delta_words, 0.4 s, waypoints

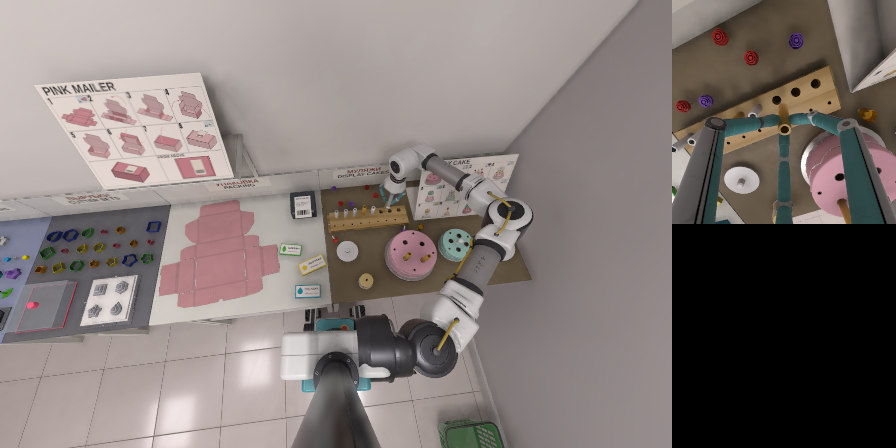R 229 975 547, 0 100 0, 68 0 -73, 12, tips 0 -12 198, 11 7 198, -10 6 198. Base. Camera 1105, 0 91 42, 100 0 0

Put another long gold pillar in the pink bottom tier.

R right 105 up 53 near 128 tipaway 0 close 12t500513495i482489492m517490492 B500500500
